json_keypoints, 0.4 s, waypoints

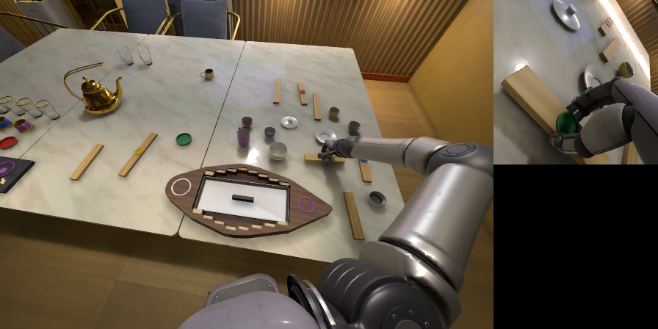R 508 -460 36, 0 0 -100, 95 -32 0, 28, tips 14 17 106, 18 58 106, 3 57 106, -8 34 55. Base. Head -15 55. Camera 121 -22 674, 55 -15 -82, -26 -97 0
{"arm": {"points": [507.8, -459.9, 155.9, 485.3, -452.1, 35.9, 530.5, -467.2, 35.9], "thumb": [13.9, 17.2, 105.5], "index": [17.5, 57.6, 105.7], "middle": [2.9, 57.4, 105.6], "ring": [-8.1, 33.9, 55.2]}, "base": [0.0, 0.0, 0.000], "head": [-0.262, 0.958]}

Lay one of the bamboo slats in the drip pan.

{"arm": {"points": [492.7, -406.6, 208.5, 472.6, -409.0, 89.1, 506.0, -408.6, 88.1], "thumb": [13.9, 27.1, 103.8], "index": [17.4, 51.8, 104.5], "middle": [3.3, 52.9, 104.0], "ring": [-7.9, 34.1, 55.2]}, "base": [0.1, 0.3, 0.000], "head": [-0.259, 0.957]}
